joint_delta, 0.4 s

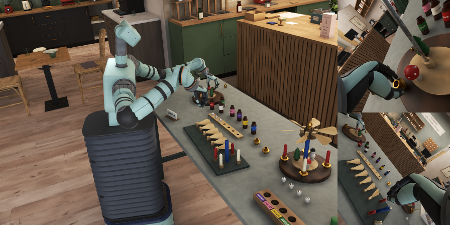R joints 2 94 31 117 127 -88 32, 412 -373 303, 0 0 -100, 91 42 0, 0, tips 12 36 104, 18 44 105, 3 41 105. L joints 45 43 -3 65 80 -83 -3, 628 387 51, 0 0 -100, -91 41 0, 27, tips 13 -20 105, 18 -59 105, 3 -59 105. Torso joints 227. Base. Camera 203 -1643 928, 4 89 -45, 99 -9 -10

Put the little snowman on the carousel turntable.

Rt500504499i500498499m500499499 L503530505539505465579515t500508500i500492500m500493500 B500500500
